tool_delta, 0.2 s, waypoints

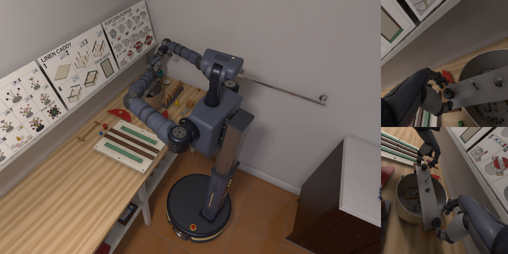R -194 1051 1459, 1 100 -1, -89 0 -46, 42, tips 15 18 124, 24 75 126, 6 76 126, -10 40 66, -21 39 59. L -289 1077 1221, 0 100 0, 99 0 -11, 40, tips 15 -19 124, 24 -74 126, 6 -74 125, -10 -40 66, -21 -39 59. Base. Camera 2090, 5 75 66, 100 -7 0

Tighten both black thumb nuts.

R500500500500500501501t500500500i500500500m500500500r500500500l501501499 L500500473500500494502t500501500i500500500m500499500r500499500l499500499 B500500500
